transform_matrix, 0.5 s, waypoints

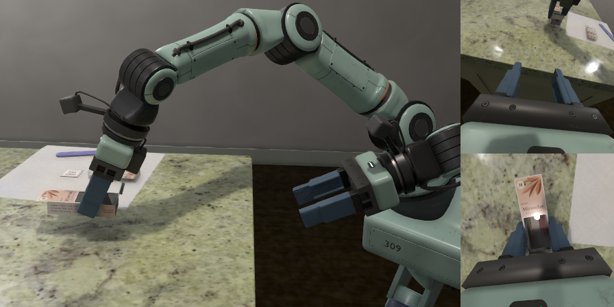R 521 -432 50, 31 -31 -90, -70 -71 0, 41. L 341 -147 77, 62 -68 -40, -74 -67 0, 56. Camera 907 182 429, -70 -60 -39, -65 76 2
right matrix: 0.641 -0.703 0.310 0.521 -0.630 -0.712 -0.311 -0.432 0.439 0.004 -0.898 0.050; gripper: 0.041
left matrix: 0.269 -0.741 0.615 0.341 -0.296 -0.671 -0.680 -0.147 0.917 0.000 -0.400 0.077; gripper: 0.056

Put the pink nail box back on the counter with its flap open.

right matrix: 0.702 -0.654 0.281 0.539 -0.607 -0.756 -0.245 -0.339 0.373 0.001 -0.928 0.032; gripper: 0.038
